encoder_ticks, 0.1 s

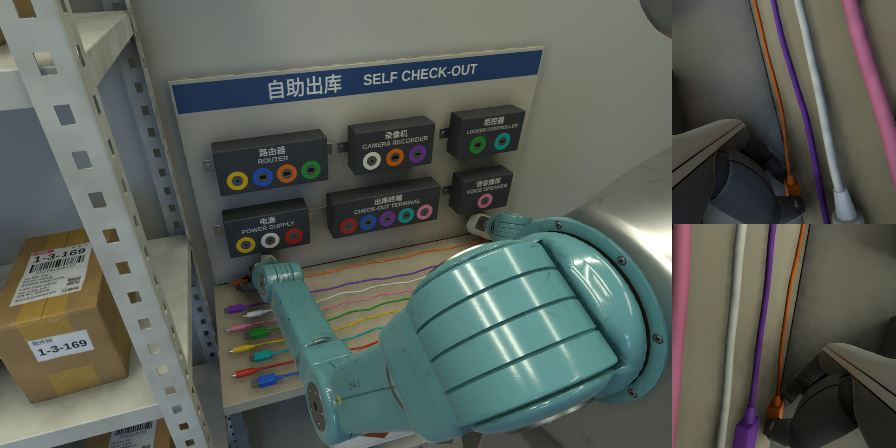R joints 42 25 -53 78 -20 -65 19, 614 -287 12, 27 -74 -62, 94 34 1, 3, tips 14 35 124, 15 61 126, 6 44 64. L joints 35 7 -2 62 -5 -27 -53, 686 334 11, 52 62 -58, -77 63 -1, 3, tips 14 -33 124, 16 -59 125, 7 -44 64. Torso joints 285. Base. Camera -62 400 625, 78 -30 -54, -38 -93 -2
2520,2329,1440,2935,1819,1306,2265,3,14,35,124,15,61,126,6,44,64,2447,2126,2027,2755,1995,1743,1447,3,14,-33,124,16,-59,125,7,-44,64,285,0,0,2048

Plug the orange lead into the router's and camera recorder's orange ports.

2519,2329,1439,2932,1823,1306,2264,0,17,51,118,18,42,119,6,44,63,2448,2127,2028,2750,1994,1740,1447,0,16,-50,118,18,-42,119,6,-45,63,285,0,0,2048
